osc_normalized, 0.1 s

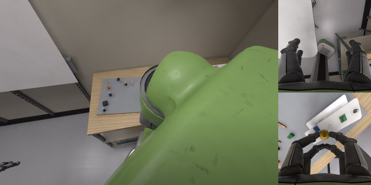R 178 -557 144, 2 0 -100, -97 24 -2, 21, tips 19 -19 146, 18 18 146, -18 6 142, -18 -6 142. L 515 322 202, 0 0 -100, 52 -85 0, 126, tips 18 74 147, 18 -74 147, -18 -74 147, -18 74 147. Base. Head -56 55. Camera 73 -60 775, 32 -48 -82, -83 -56 0

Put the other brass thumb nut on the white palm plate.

[-0.157, -0.053, 0.000, -0.001, 0.006, 0.011, 0.90, 0.000, 0.000, 0.000, 0.000, 0.000, 0.000, 0.000, 0.000, 0.000, 0.000, 0.000, 0.000, 0.000, 0.000, 0.000, 0.000, 0.000, 0.000, -1.00, 0.000, 0.000, 0.000, 0.000, 0.000, 0.000, 0.000, 0.000, 0.000, 0.000, 0.000, 0.000, 0.000, 0.000, 0.000, 0.000, 0.000]
